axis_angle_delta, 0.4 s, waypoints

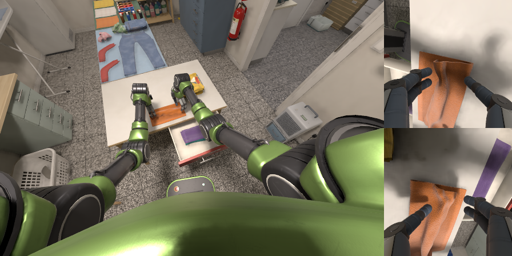R 665 -6 875, -27 -2 -96, -81 -54 24, 60, tips 0 -40 145, 12 38 146, -12 38 147. L 650 194 866, -23 -8 -97, 93 28 -25, 61, tips 0 40 145, 12 -38 146, -12 -38 146. Base. Head -9 63. Camera 98 -9 1634, 45 -7 -89, -15 -99 0

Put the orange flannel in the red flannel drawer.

right position: -1.7 -1.1 0.5; gripper: 6.1; thumb: 0.0 0.0 0.0; index: 0.0 0.0 0.0; middle: 0.0 0.1 0.0
left position: -2.0 -0.7 0.6; rotation: 0.10 -0.99 -0.14 0.1; gripper: 6.1; thumb: 0.0 0.0 0.0; index: 0.0 -0.1 0.0; middle: 0.0 0.0 0.0
base: 0.0 0.0 0.0
